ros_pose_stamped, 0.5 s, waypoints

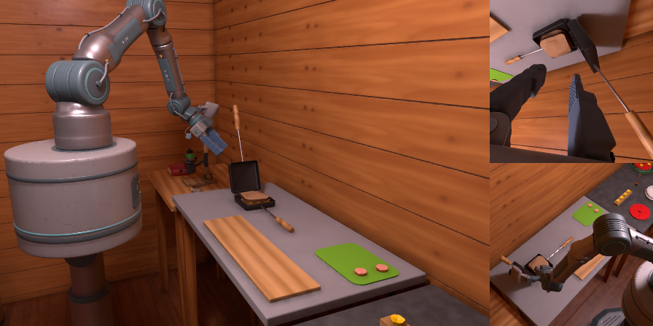R 491 420 238, 69 -10 -71, 40 88 27, 43. Base. Camera 250 -1153 568, 20 95 -24, 98 -21 0
pose: {position: {x: 0.4913, y: 0.4196, z: 0.2381}, orientation: {x: 0.245, y: 0.893, z: 0.047, w: 0.375}}
gripper: {position: 0.0428}
base: {forward: 0.0000, left: 0.0000, turn_left: 0.000}

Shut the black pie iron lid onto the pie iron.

pose: {position: {x: 0.4824, y: 0.4909, z: 0.3089}, orientation: {x: -0.016, y: 0.883, z: -0.046, w: 0.467}}
gripper: {position: 0.0483}
